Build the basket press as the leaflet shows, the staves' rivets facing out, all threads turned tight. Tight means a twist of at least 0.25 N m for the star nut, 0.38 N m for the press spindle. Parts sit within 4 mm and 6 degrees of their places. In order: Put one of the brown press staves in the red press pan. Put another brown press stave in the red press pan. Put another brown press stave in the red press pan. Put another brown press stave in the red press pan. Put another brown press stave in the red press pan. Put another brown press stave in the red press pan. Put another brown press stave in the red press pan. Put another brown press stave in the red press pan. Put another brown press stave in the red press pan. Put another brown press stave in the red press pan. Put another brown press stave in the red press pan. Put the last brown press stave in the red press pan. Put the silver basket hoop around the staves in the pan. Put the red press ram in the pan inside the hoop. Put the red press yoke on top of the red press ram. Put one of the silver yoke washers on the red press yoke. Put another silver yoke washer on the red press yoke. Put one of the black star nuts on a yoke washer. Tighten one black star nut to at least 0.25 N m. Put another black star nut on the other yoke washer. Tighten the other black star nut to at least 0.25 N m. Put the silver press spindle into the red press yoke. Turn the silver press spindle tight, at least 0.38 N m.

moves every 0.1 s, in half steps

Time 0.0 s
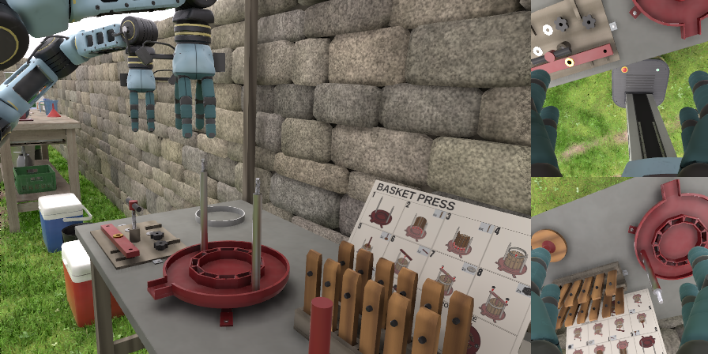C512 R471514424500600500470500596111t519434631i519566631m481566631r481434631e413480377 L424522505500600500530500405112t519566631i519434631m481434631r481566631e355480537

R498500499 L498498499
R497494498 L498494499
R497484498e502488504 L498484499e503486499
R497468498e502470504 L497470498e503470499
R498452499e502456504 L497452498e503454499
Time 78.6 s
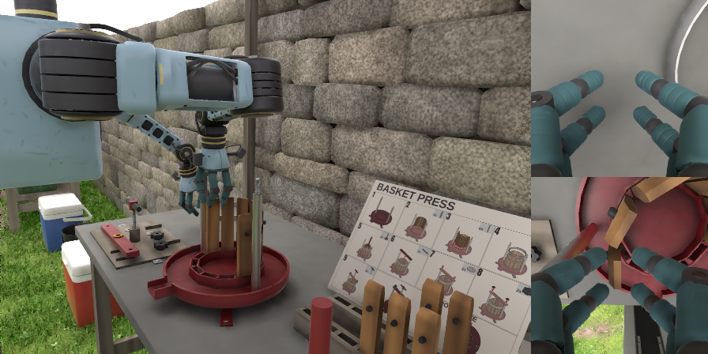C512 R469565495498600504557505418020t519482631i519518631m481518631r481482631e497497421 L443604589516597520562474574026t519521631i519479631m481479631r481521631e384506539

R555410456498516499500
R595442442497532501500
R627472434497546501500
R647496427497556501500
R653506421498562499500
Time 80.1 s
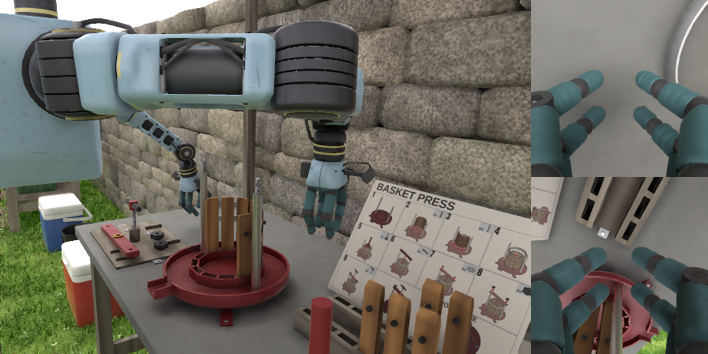C512 R533563432500600502450502414020t519482631i519518631m481518631r481482631e513493358 L443604589516597520562474574026t519521631i519479631m481479631r481521631e385506539

R580528348497562501500
R576528355497558501500e471508421
R564522380497548501500e478504446
R546516411497536501500e483500465
R527508449498522499500
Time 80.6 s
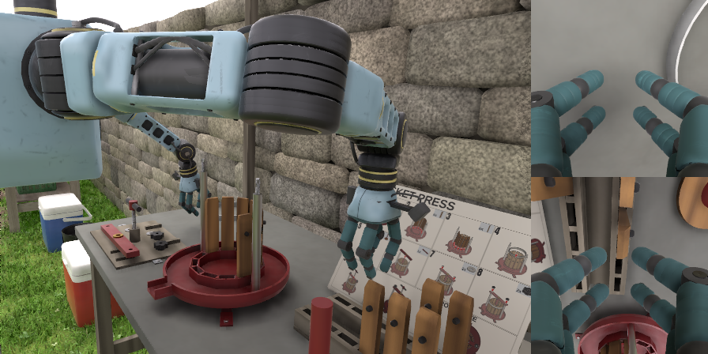C512 R547568405500600501421500439020t519482631i519518631m481518631r481482631e507495342 L443604588516597520562474574026t519521631i519479631m481479631r481521631e385506538

hold
hold
hold
hold
hold
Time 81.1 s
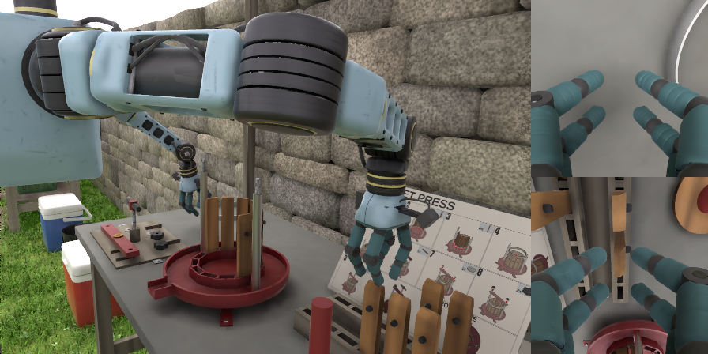C512 R549569402500600500418500442020t519482631i519518631m481518631r481482631e506495341 L443604588516597520562474574026t519521631i519479631m481479631r481521631e385506538

hold
R497500501
hold
R497500501
R497498501
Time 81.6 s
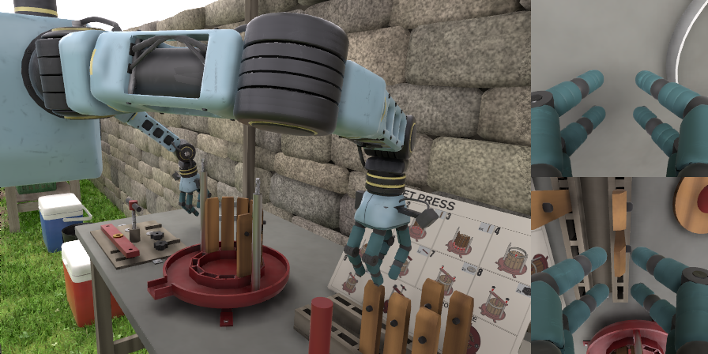C512 R549569403500600500418500442020t519482631i519518631m481518631r481482631e506495341 L443604588516597520562474574026t519521631i519479631m481479631r481521631e385506538

hold
hold
hold
R498516499
R498532496
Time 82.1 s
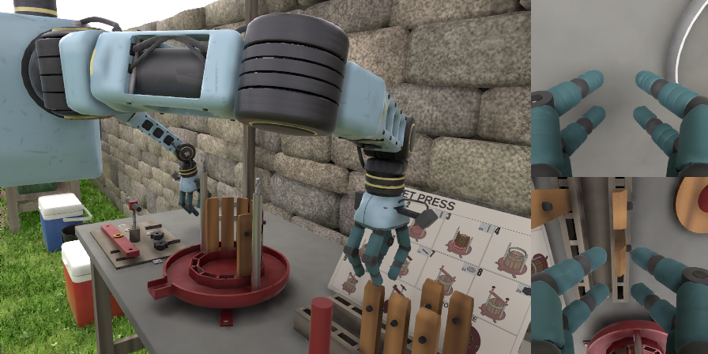C512 R549570403500600500418500442020t519482631i519518631m481518631r481482631e506495341 L443604588516597520562474574026t519521631i519479631m481479631r481521631e385506538

R498548496
R498554496
R499548497
R498538499t500505500i500494500m500496500r500504500
R498522499
